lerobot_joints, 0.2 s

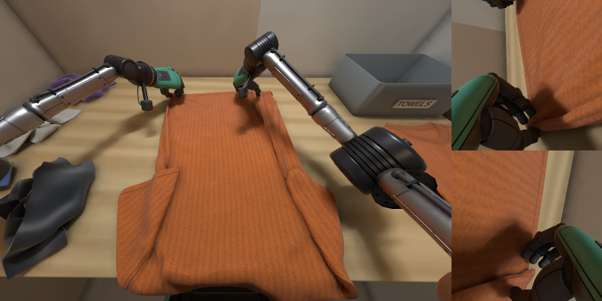R joints 83 12 -48 65 30 -74 -31, 752 -99 28, 35 -51 -78, 60 77 -22, 42, tips 15 18 124, 21 75 125, 4 75 125, -13 76 122, -28 78 109. L joints 91 43 -73 74 78 -40 -49, 760 203 17, 56 19 -81, -41 91 -7, 11, tips 16 -32 124, 21 -60 126, 4 -56 126, -13 -57 122, -28 -59 110. Torso joints 123. Base. Head 0 34. Camera 213 0 347, 62 0 -78, 0 -100 0
{"right_j1.pos": 83.0, "right_j2.pos": 12.0, "right_j3.pos": -48.3, "right_j4.pos": 65.1, "right_j5.pos": 30.0, "right_j6.pos": -74.4, "right_j7.pos": -31.1, "right_grip.pos": 44, "right_thumb_x.pos": 15.3, "right_thumb_y.pos": 18.2, "right_thumb_z.pos": 124.2, "right_index_x.pos": 21.0, "right_index_y.pos": 74.8, "right_index_z.pos": 125.5, "right_middle_x.pos": 4.2, "right_middle_y.pos": 75.3, "right_middle_z.pos": 125.1, "right_ring_x.pos": -12.6, "right_ring_y.pos": 75.9, "right_ring_z.pos": 121.8, "right_little_x.pos": -28.1, "right_little_y.pos": 77.7, "right_little_z.pos": 109.2, "left_j1.pos": 91.0, "left_j2.pos": 43.0, "left_j3.pos": -72.7, "left_j4.pos": 73.9, "left_j5.pos": 78.4, "left_j6.pos": -40.0, "left_j7.pos": -49.0, "left_grip.pos": 12, "left_thumb_x.pos": 15.6, "left_thumb_y.pos": -31.8, "left_thumb_z.pos": 124.4, "left_index_x.pos": 20.8, "left_index_y.pos": -59.6, "left_index_z.pos": 126.2, "left_middle_x.pos": 4.0, "left_middle_y.pos": -56.3, "left_middle_z.pos": 125.6, "left_ring_x.pos": -12.7, "left_ring_y.pos": -57.5, "left_ring_z.pos": 121.8, "left_little_x.pos": -28.1, "left_little_y.pos": -58.8, "left_little_z.pos": 109.5, "t1.pos": 123.3, "forward.pos": 0.0, "left.pos": 0.0, "turn_left.pos": 0.0, "pan.pos": 0.0, "tilt.pos": 34.5}

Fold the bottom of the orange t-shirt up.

{"right_j1.pos": 83.1, "right_j2.pos": 11.9, "right_j3.pos": -48.3, "right_j4.pos": 64.9, "right_j5.pos": 30.0, "right_j6.pos": -74.4, "right_j7.pos": -31.2, "right_grip.pos": 44, "right_thumb_x.pos": 15.2, "right_thumb_y.pos": 18.3, "right_thumb_z.pos": 124.2, "right_index_x.pos": 21.1, "right_index_y.pos": 75.6, "right_index_z.pos": 125.5, "right_middle_x.pos": 4.3, "right_middle_y.pos": 74.9, "right_middle_z.pos": 125.8, "right_ring_x.pos": -12.5, "right_ring_y.pos": 76.3, "right_ring_z.pos": 121.7, "right_little_x.pos": -28.0, "right_little_y.pos": 77.8, "right_little_z.pos": 109.2, "left_j1.pos": 91.0, "left_j2.pos": 42.5, "left_j3.pos": -72.9, "left_j4.pos": 73.3, "left_j5.pos": 78.2, "left_j6.pos": -40.1, "left_j7.pos": -49.0, "left_grip.pos": 0, "left_thumb_x.pos": 14.6, "left_thumb_y.pos": -36.8, "left_thumb_z.pos": 124.4, "left_index_x.pos": 20.8, "left_index_y.pos": -51.6, "left_index_z.pos": 125.2, "left_middle_x.pos": 4.0, "left_middle_y.pos": -50.3, "left_middle_z.pos": 125.6, "left_ring_x.pos": -12.7, "left_ring_y.pos": -52.5, "left_ring_z.pos": 121.8, "left_little_x.pos": -27.1, "left_little_y.pos": -52.8, "left_little_z.pos": 109.5, "t1.pos": 123.1, "forward.pos": -0.1, "left.pos": 0.0, "turn_left.pos": 0.0, "pan.pos": -0.1, "tilt.pos": 34.4}
